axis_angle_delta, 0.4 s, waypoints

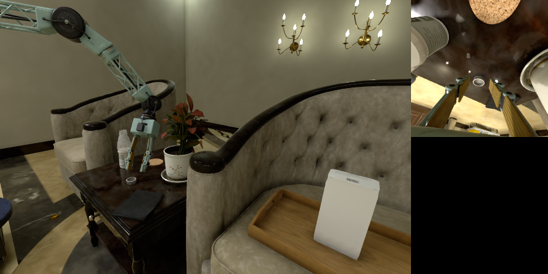R 878 -264 530, -34 -41 -85, 79 -61 -2, 64. Base. Camera 817 -1182 940, 41 87 -28, 90 -43 2

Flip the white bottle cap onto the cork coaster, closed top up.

position: -0.5 -0.3 -0.1; rotation: -0.85 0.52 -0.03 12.8; gripper: 6.7
base: 0.0 0.0 0.0
